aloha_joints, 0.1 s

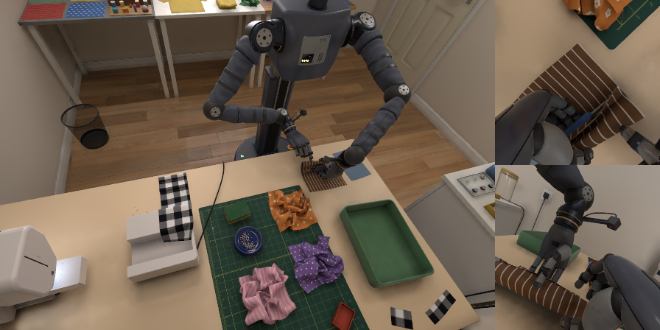R joints 23 42 -87 123 131 68 -74, 401 -58 822, 54 29 -79, 82 2 57, 27, tips 15 18 124, 15 76 125, 6 44 74, -10 41 65, -21 39 60. L joints 71 11 -101 66 95 -77 49, 440 5 789, -82 3 -58, -57 12 81, 35, tips 15 -22 125, 21 -72 125, 4 -71 125, -12 -70 122, -28 -67 109. Torso joints 710. Base. Camera 954 -574 1677, -54 23 -81, 28 96 8
[1.238, 0.184, -1.771, 1.155, 1.665, -1.336, 0.851, 0.36, 0.015, -0.022, 0.125, 0.021, -0.072, 0.125, 0.004, -0.071, 0.125, -0.012, -0.070, 0.122, -0.028, -0.067, 0.109, 0.404, 0.740, -1.518, 2.142, 2.279, 1.180, -1.300, 0.28, 0.015, 0.018, 0.124, 0.015, 0.076, 0.125, 0.006, 0.044, 0.074, -0.010, 0.041, 0.065, -0.021, 0.039, 0.060, 0.710, 0.000, 0.000, 0.000]

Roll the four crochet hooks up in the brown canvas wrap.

[1.238, 0.184, -1.771, 1.156, 1.666, -1.336, 0.851, 0.21, 0.016, -0.037, 0.122, 0.021, -0.064, 0.124, 0.004, -0.068, 0.124, -0.012, -0.068, 0.122, -0.028, -0.067, 0.109, 0.393, 0.666, -1.507, 2.075, 2.262, 1.204, -1.280, 0.28, 0.015, 0.018, 0.124, 0.015, 0.076, 0.125, 0.006, 0.044, 0.074, -0.010, 0.041, 0.066, -0.021, 0.039, 0.059, 0.710, 0.000, 0.000, 0.000]
